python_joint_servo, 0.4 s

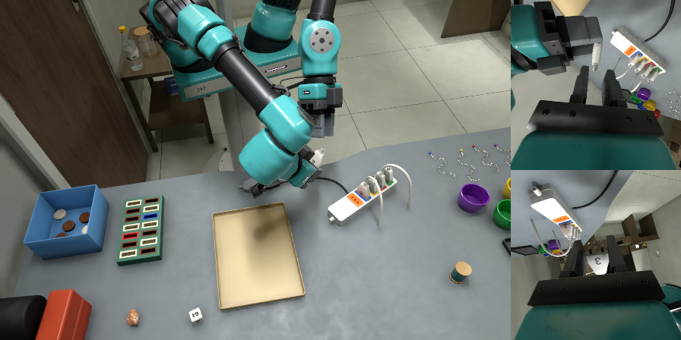R joints -12 64 49 21 80 -96, 749 -20 151, -28 60 -75, -95 -29 12, 35. L joints -16 39 110 -101 14 136, 715 24 221, 59 -21 -78, -32 82 -47, 24. Camera 1240 -261 799, -63 15 -76, 32 94 -8
right.servo_j([-0.202, 1.120, 0.862, 0.372, 1.404, -1.679])
right.gripper.move(0.035)
left.servo_j([-0.284, 0.676, 1.915, -1.767, 0.238, 2.371])
left.gripper.move(0.024)

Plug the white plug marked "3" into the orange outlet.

right.servo_j([-0.201, 1.123, 0.856, 0.385, 1.412, -1.680])
right.gripper.move(0.000)
left.servo_j([-0.280, 0.687, 1.906, -1.784, 0.234, 2.384])
